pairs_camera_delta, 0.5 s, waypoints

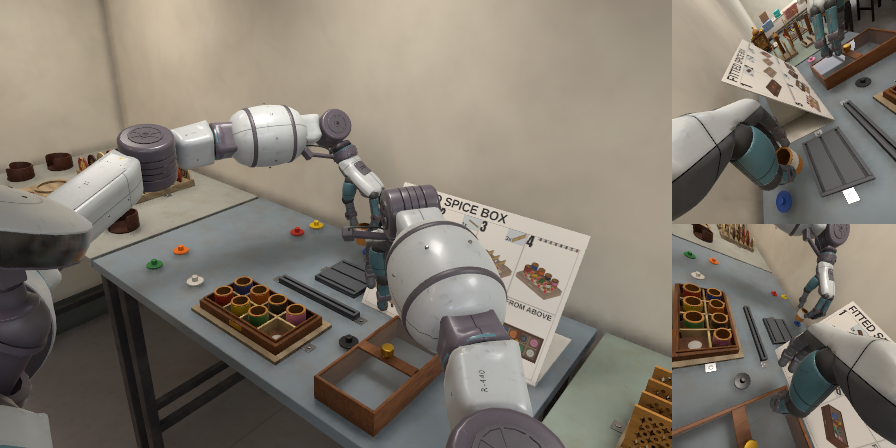R 86 130 1048, -1 90 44, -7 -43 90, 52, tips 21 22 154, 34 94 155, 9 94 155. L 69 1 1349, 0 90 44, -80 -26 53, 34, tips 22 -31 153, 30 -84 154, 6 -86 154. Base. Camera 1511, 1 -90 -43

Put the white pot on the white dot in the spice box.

R: position x=+0 y=+0 z=+0 rotation rx=+0.0 ry=+0.0 rz=+0.0 grip=+1 thumb thumb_x=+0 thumb_y=+0 thumb_z=+0 index index_x=+0 index_y=+0 index_z=+0 middle middle_x=+0 middle_y=+0 middle_z=+0 | L: position x=-98 y=+32 z=-70 rotation rx=-0.7 ry=+17.0 rz=+8.5 grip=-15 thumb thumb_x=+1 thumb_y=-9 thumb_z=-2 index index_x=+0 index_y=+5 index_z=-1 middle middle_x=+0 middle_y=+3 middle_z=-1 | base forward=+0 left=+0 turn_left=+0.0
